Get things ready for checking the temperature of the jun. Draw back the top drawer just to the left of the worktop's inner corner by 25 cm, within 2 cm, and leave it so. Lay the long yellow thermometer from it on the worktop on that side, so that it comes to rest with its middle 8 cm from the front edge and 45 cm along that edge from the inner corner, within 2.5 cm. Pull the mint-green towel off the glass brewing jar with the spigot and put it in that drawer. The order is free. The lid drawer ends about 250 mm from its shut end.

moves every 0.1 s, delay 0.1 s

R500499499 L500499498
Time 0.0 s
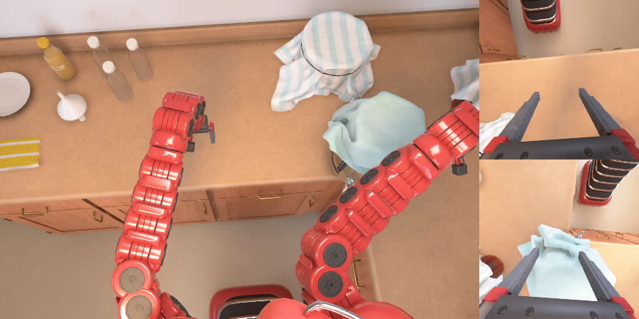C570 R623749339500600500400500493080e584687310 L466772363500600500400500493080e455700315

R496497505502500500500
R490495514504501501494
R480492529507502503500
R471489544511503504490e494499510
R464487555513503506500e493503512
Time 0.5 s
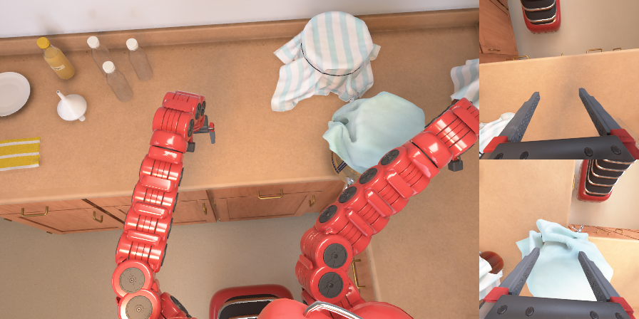C570 R620748344499600504400499495072e584686310 L466772363500600500400500493080e455700315

R458486560515504507495e492509513
R455486561515504508500e491505512
R451486560516504509494e490506512 Le502500503
R447489557515504510500e487504511 Le501501502
R442491554514504512494e485507510 Le501501503
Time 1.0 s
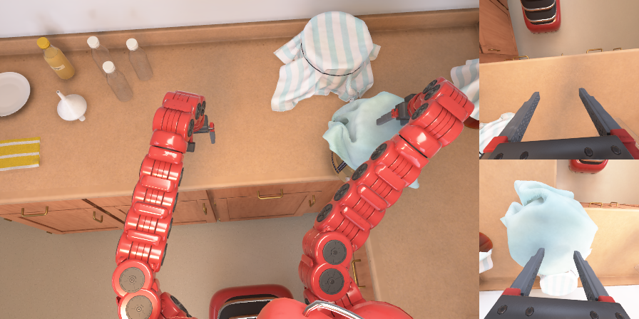C570 R604743368490597523400490499059e580688315 L466772363500600500400500493080e455700315

R438496548513504513500e483513508 Le500501503
R434500543513504515494e481520506
R432508535511504516500
R430516527508504518494
R431526517505504518500
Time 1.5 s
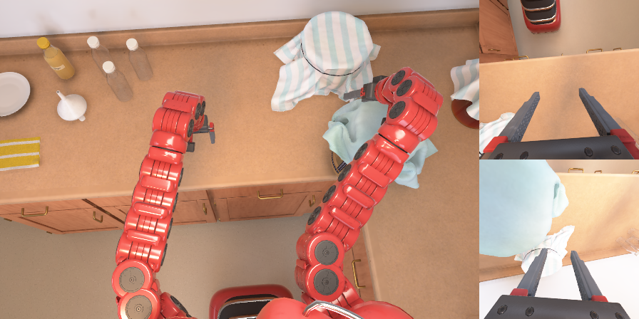C570 R577744388473588540404470501041e571694317 L466772363500600500400500493080e455700315

R432533509503504518494
R441535502502504516500
R453531498501503514500
R464527495500503511500e514576490 Le501498503
R469525492500502510494e523582489
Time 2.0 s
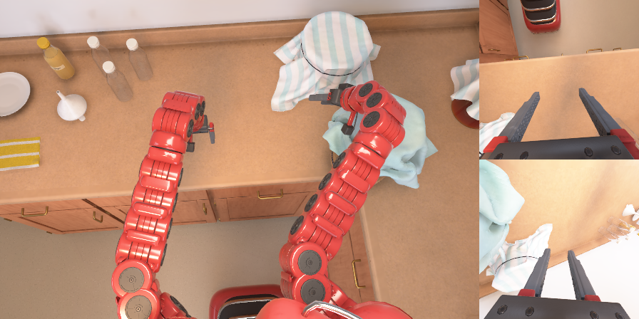C570 R556755390459580544412452504035e564700315 L466772363500600500400500493080e455700315

R463532487499501510500e529587485
R446550477496499513497e530592480
R434562467494498517500e532592476
R431566461492499519500e532588475
R437564458491501519500e529581475
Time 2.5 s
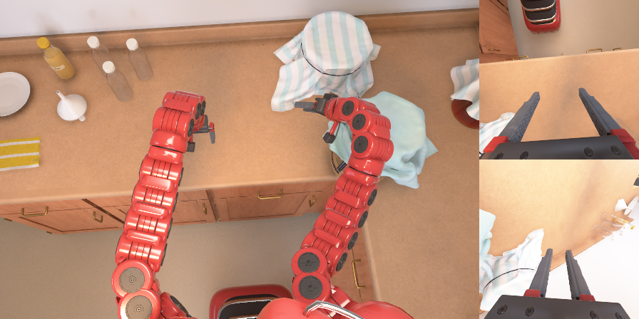C570 R543766388451575545419442508026e570725311 L466772363500600500400500493080e455700315

R446558458491502518500e520570477
R455551460492503517500
R460550459492504516500
R466550459492505516500
R471552456491505515500
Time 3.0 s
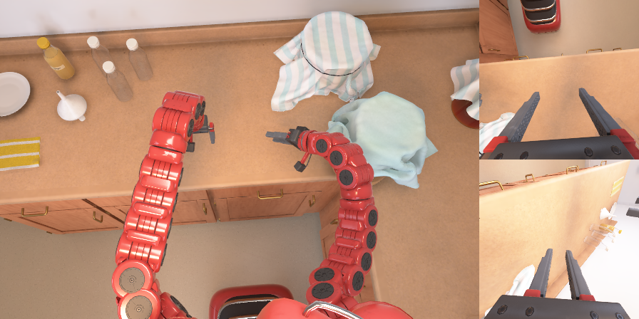C570 R523790372437568538434428519026e578752300 L466772363500600500400500493080e455700315

R478553455491506515500
R485553454491507515500
R496554453491508514500
R505554454492510514500
R515555456493511513500
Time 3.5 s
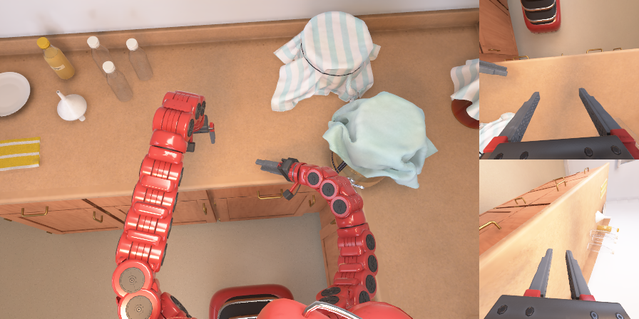C570 R516811355428558537451419533026e581772284 L466772363500600500400500493080e455700315

R522556460493513512500
R526559464494514510500
R529559470495516509500e501535451
R530563474496518508500e495535455
R530563478496518507500
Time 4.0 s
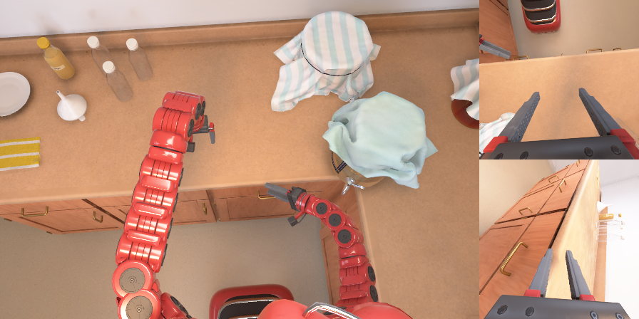C570 R524834340427550545472416547026e584788263 L466772363500600500400500493080e455700315

R530565482497519506500
R529566484497518505500
R524557487498516504500
R518545490498513503500
R511529493
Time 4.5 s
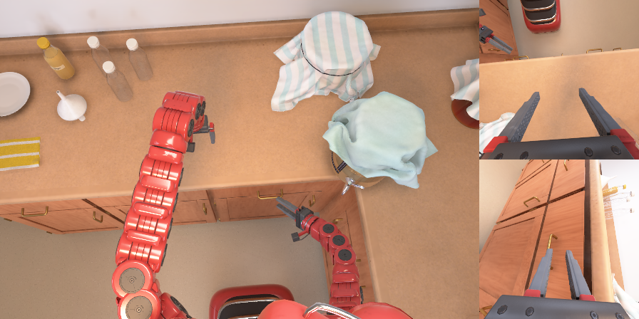C570 R536858334435546561492417554026e579801250 L466772363500600500400500493080e455700315

hold
R503505499
R501500500500501500500
hold
hold
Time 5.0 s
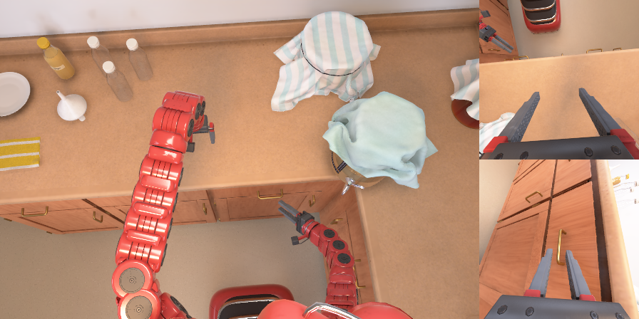C570 R538864334438546564496417556026e576804249 L466772363500600500400500493080e455700315

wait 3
R500498499
hold
hold
R500498499
hold
hold
R493504504
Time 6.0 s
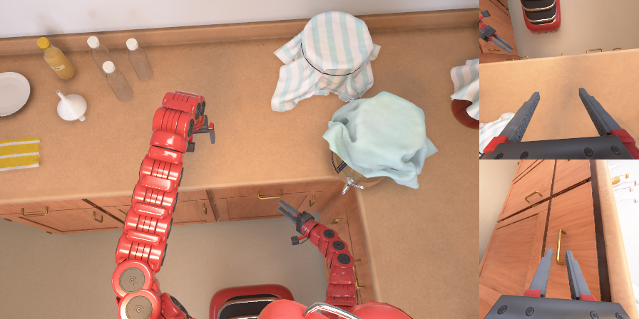C570 R538864333438546564496417556026e576804249 L466772363500600500400500493080e455700315

R486509510500500500497
R478515516
R476518518
R477517517
R480513516
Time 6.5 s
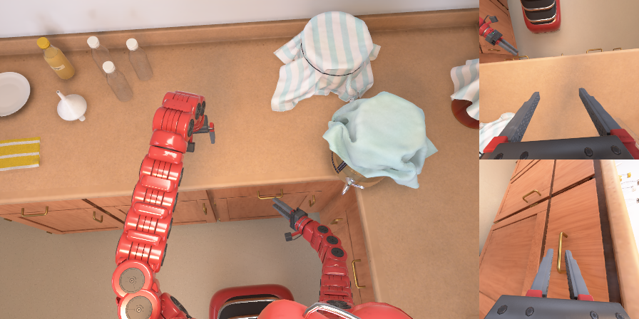C570 R531869339438545564497417555023e570804258 L466772363500600500400500493080e455700315

R484511513
R486508512
R491506507
hold
hold
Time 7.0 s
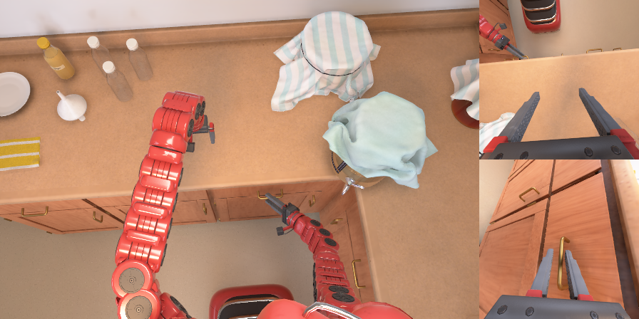C570 R525872344438545564497417555023e567803268 L466772363500600500400500493080e455700315

R500500499499500499477
hold
hold
hold
hold
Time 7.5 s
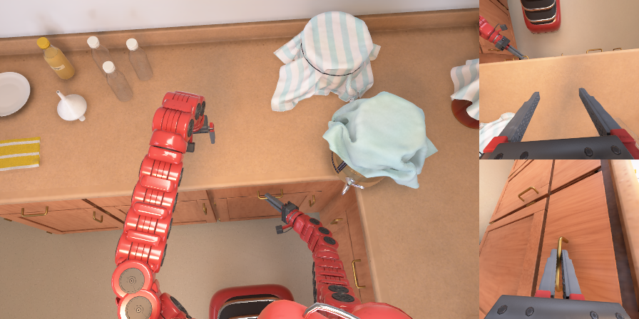C570 R525872345438545564497417556009e566803268 L466772363500600500400500493080e455700315

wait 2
R501503491
R502502485
R502502477
R503502469 L500498498
R504502457
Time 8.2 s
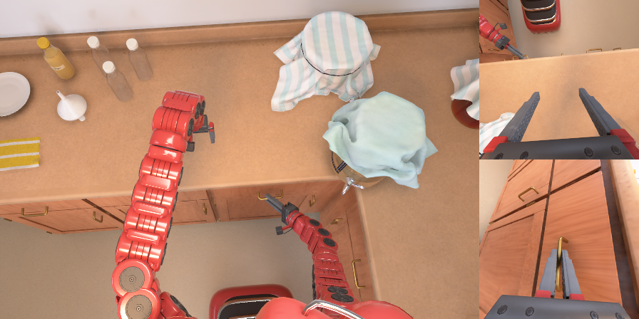C570 R525872344439545565497417555009e566804265 L466773364500600500400500493080e455700315

R504503446
R505503442
R505503441 L501499499
R505503439e508502444
R506503438
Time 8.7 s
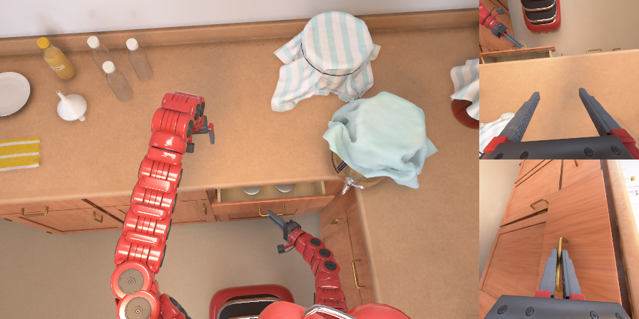C570 R527872325439546565496417555009e567807243 L466772363500600500400500493080e455700315

R506503436
R506503435
R506503435
R506503437
R506503442
